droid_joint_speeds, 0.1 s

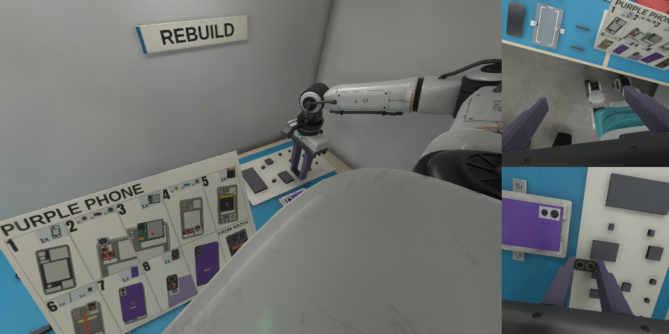R joints 88 98 -106 102 -94 72 -63, 313 -551 58, 1 0 -100, 92 -39 1, 35. L joints 160 33 -116 91 -34 107 -127, 328 176 509, 0 0 -100, 0 -100 0, 128. Torso joints 388. Base. Head -51 44. Camera 122 -64 561, 45 -56 -69, -78 -63 0

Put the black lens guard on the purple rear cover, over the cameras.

[0.26, 0.09, -0.36, 0.77, -0.32, 0.11, 0.73, 0.74, -0.01, 0.02, -0.01, 0.06, -0.01, -0.04, 0.01, 0.00, 0.017, 0.000, 0.000, 0.00, 0.00, 0.00]
